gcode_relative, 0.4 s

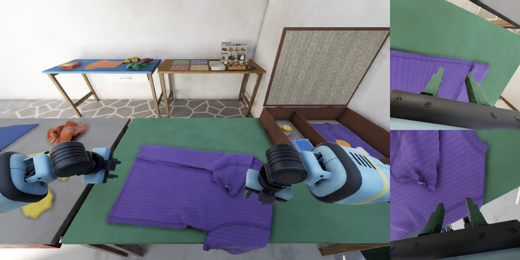R 349 -206 913, 3 1 -100, -34 -94 -2, 44. L 460 323 909, 42 -1 -91, 91 2 42, 44. Base. Head 0 41. Camera 168 0 1379, 75 0 -66, 0 -100 0

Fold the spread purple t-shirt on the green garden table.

M100 (base) -85.6 13.8 -0.1
